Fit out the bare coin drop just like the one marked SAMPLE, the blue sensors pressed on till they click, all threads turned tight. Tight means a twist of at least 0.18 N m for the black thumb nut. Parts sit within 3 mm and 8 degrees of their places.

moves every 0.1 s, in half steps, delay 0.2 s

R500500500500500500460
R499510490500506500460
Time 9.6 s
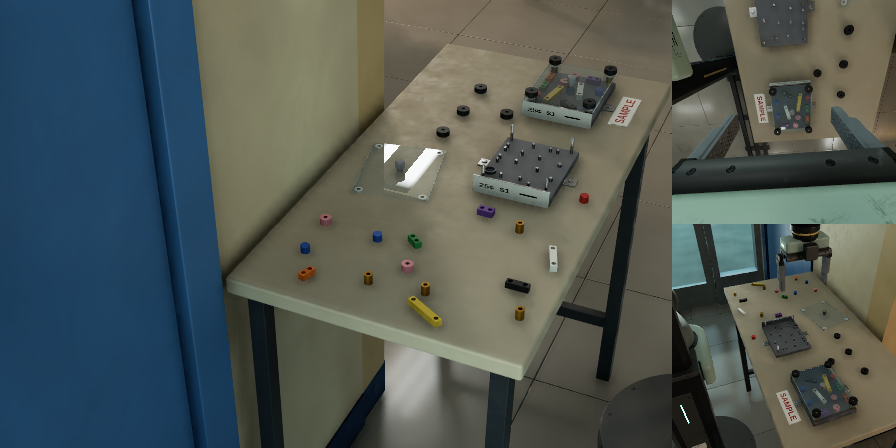C534 R605679704500600500410500544110e658599634

R501526476502514498460
R501548456506524498460
R500568438508534496460
R502580426506542496487
R499584422506544496500
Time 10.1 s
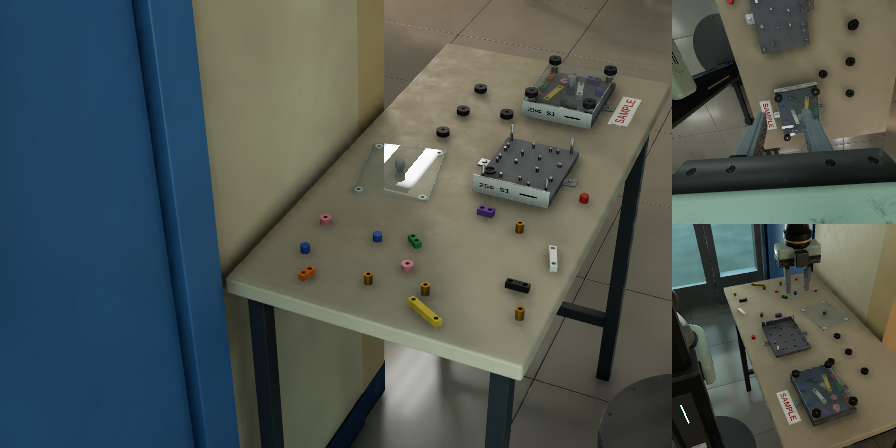C534 R605687697502600503418500557030e661599633

R501584420506544494500
R501584422506544492500
R501584422504544492500
R501584422504544492500
R501584420504544492500
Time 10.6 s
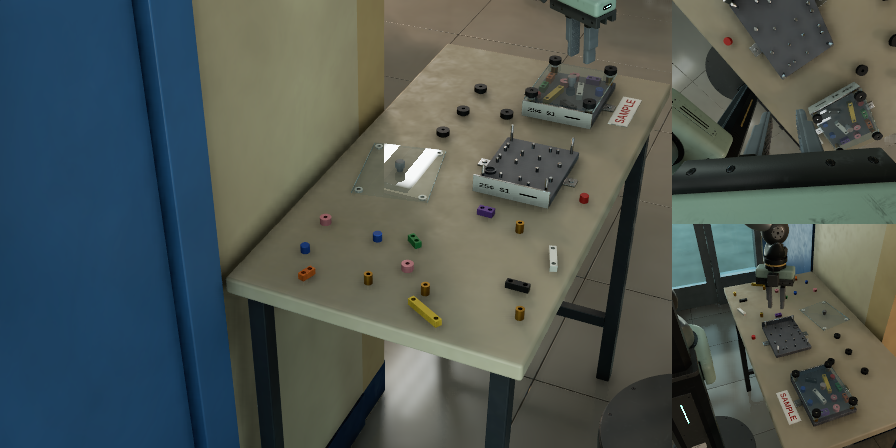C534 R605708677509599506445500583028e660599630

R501584420502546492500
R501584422502546492500
R500584424502544492500
R502582432500538494500
R501578448500528496500
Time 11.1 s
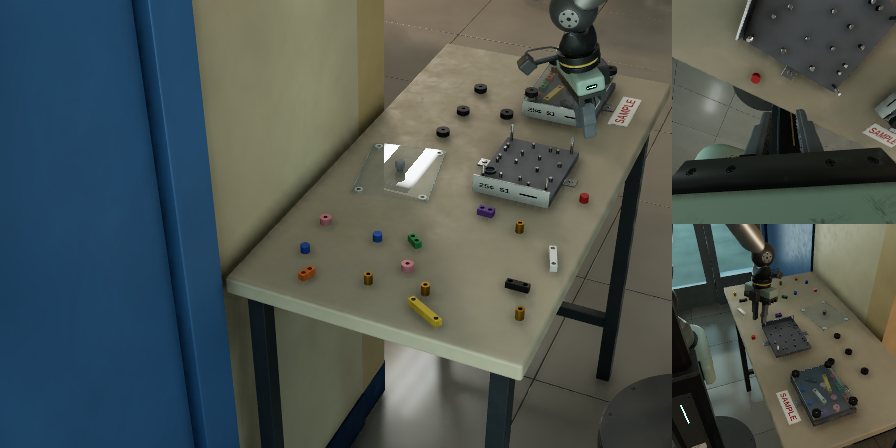C534 R606732655520598503485500599028e642603626

R500566468500518496500
R499548486498508498500
R500526496
hold
R500502500
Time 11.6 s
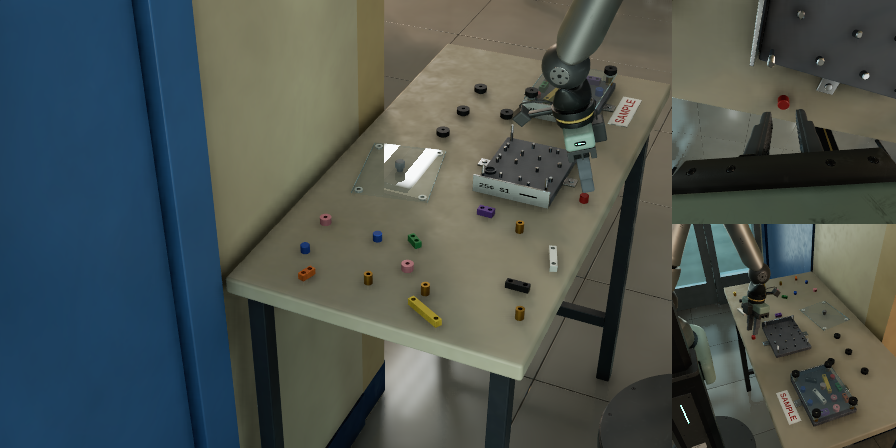C534 R606752643525597498509500600028e623613623

R500500500
hold
R500506500
R500518502
R500524502
R500522500
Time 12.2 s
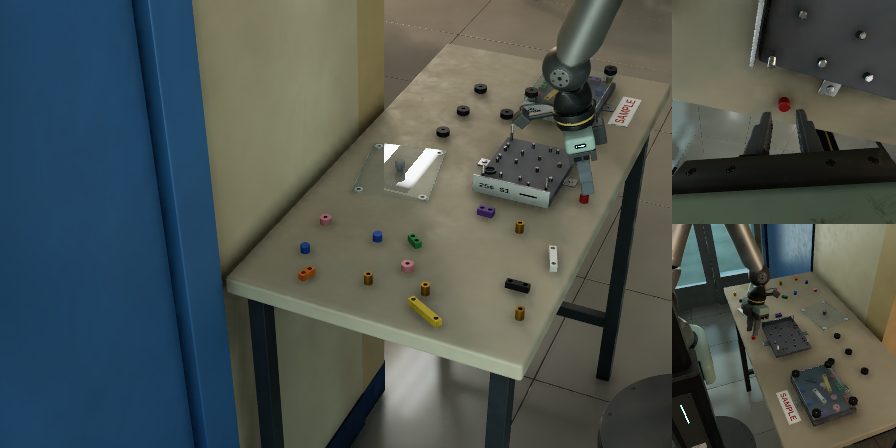C534 R606753643524597498509500600028e621613623

R500516500
hold
hold
R500500500500502500472
hold
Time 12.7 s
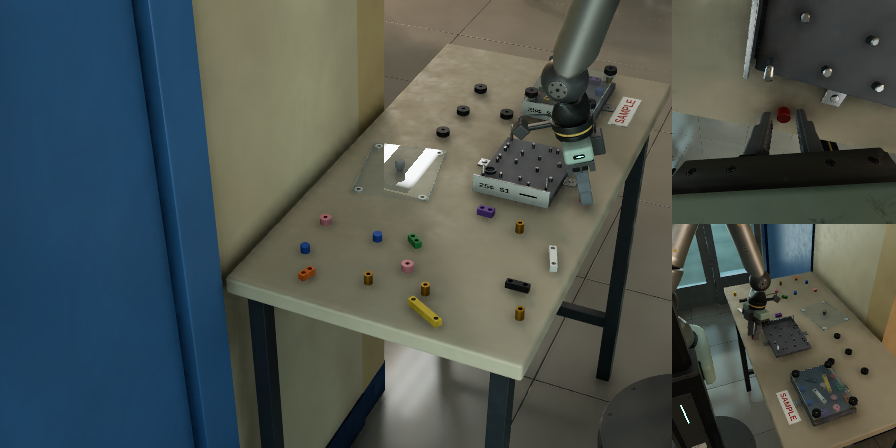C534 R606758643524597498509500600028e617617625

hold
hold
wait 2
R494476502
R481454509
R448458529500504500500
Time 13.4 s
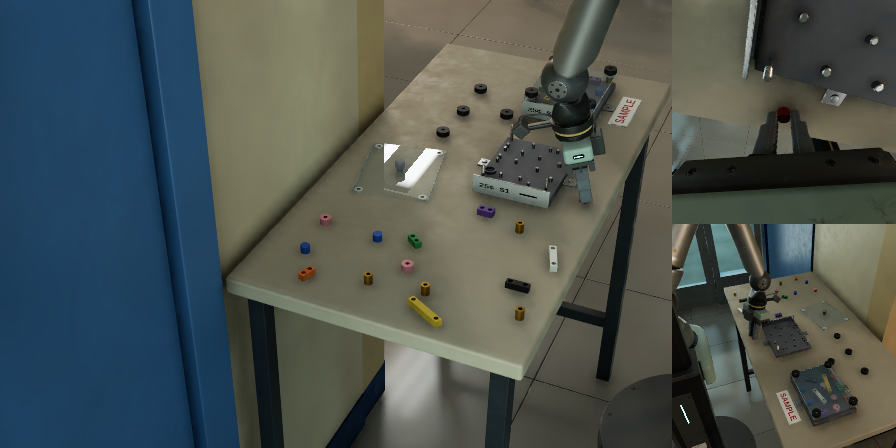C534 R606758643524597497510500600014e617617625

R413474547500508500500
R395488558500510500500
R393496558500508500500
R401502554500508500500
R413504547500508502500
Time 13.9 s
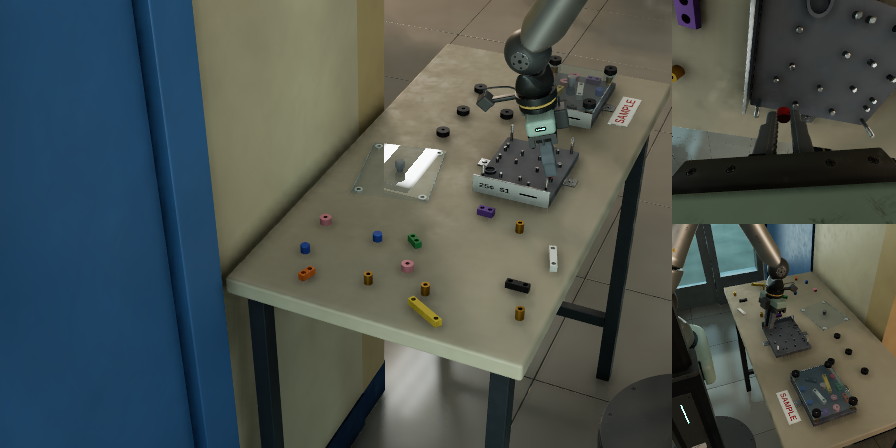C534 R588749652524597496515500599014e616617626

R438510534
R463514520502502500500
R484510507502502500500
hold
R500500500
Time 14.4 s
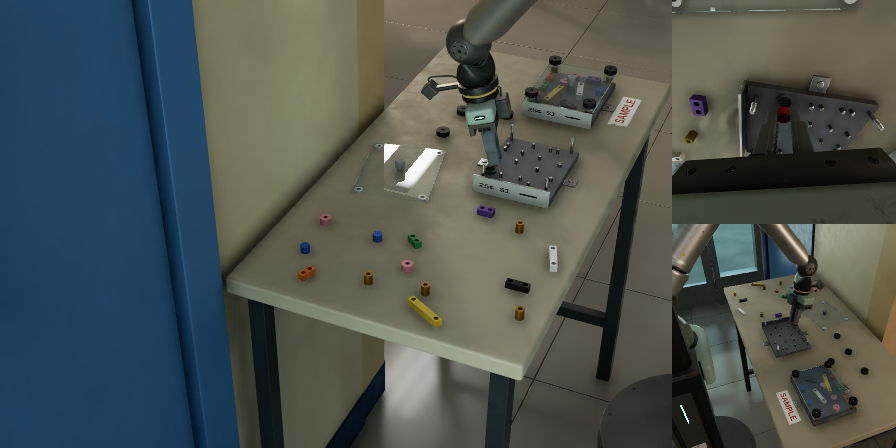C534 R569751663524597495520500598014e604628631

R500500500
hold
R500506500
R500514502
R500516502
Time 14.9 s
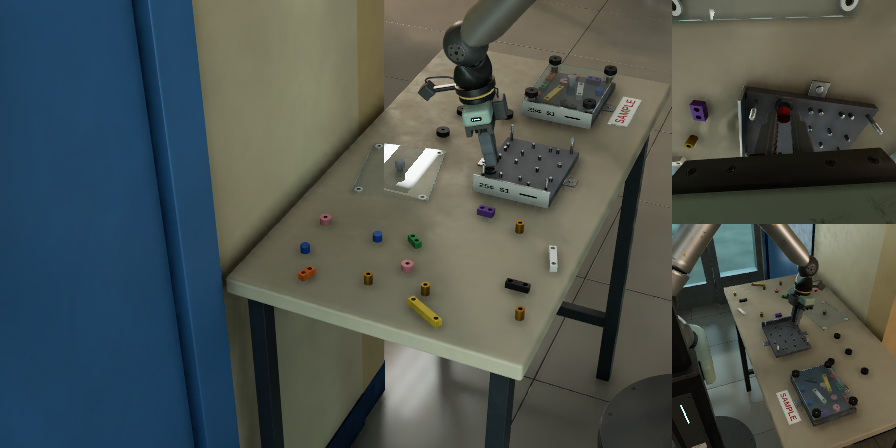C534 R567752664524597495520500598014e604629631

R500512500
hold
hold
hold
R500500500500500500510
R500500500500500500506
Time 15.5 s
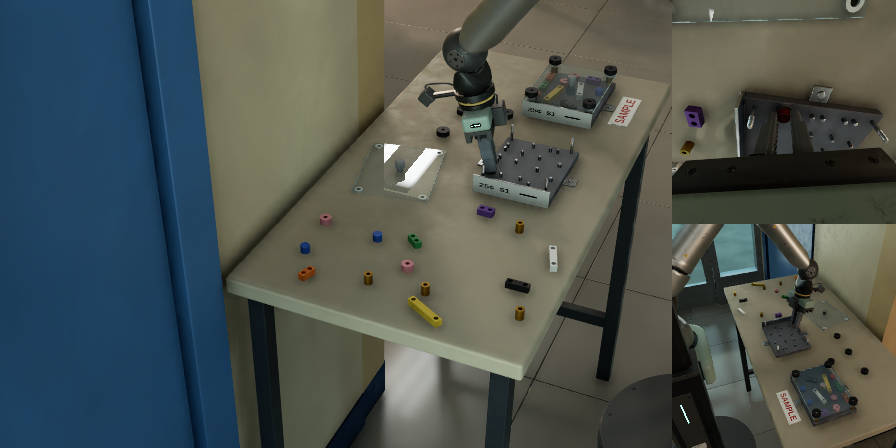C534 R567755664524597495520500598014e602630632

hold
hold
R500488500
R500468500
R497452482500504504500
